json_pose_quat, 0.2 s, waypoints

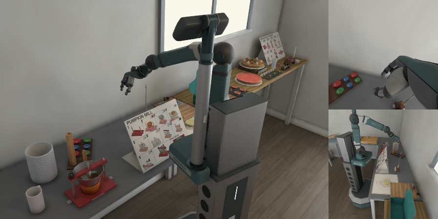R 461 268 342, 2 45 -90, 100 0 2, 25, tips 15 19 124, 16 74 126, 6 44 74. Base. Camera -878 866 1039, 74 -47 -48, -53 -85 2
{"arm": {"position": [0.461, 0.268, 0.342], "rotation": [0.155, -0.688, -0.689, -0.168], "gripper": 0.025, "thumb": [0.015, 0.019, 0.124], "index": [0.016, 0.074, 0.126], "middle": [0.006, 0.044, 0.074]}, "base": [0.000, 0.000, 0.000]}

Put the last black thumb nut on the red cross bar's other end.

{"arm": {"position": [0.496, 0.220, 0.345], "rotation": [0.143, -0.727, -0.649, -0.174], "index": [0.016, 0.075, 0.126], "middle": [0.006, 0.044, 0.073]}}
